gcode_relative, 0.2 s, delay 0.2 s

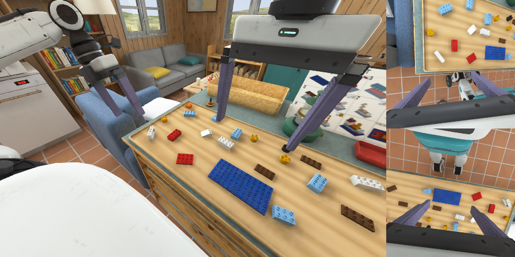R 366 71 268, 0 0 -100, 0 100 0, 128. L 305 455 182, 7 -31 -95, 14 -94 32, 128. Base. Camera 138 50 432, 61 45 -65, 59 -80 0

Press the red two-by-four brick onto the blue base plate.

T2 G91 G1 X16.4 Y-18.5 Z-15.3 A-2.7 B0.6 C-1.3 S128.0
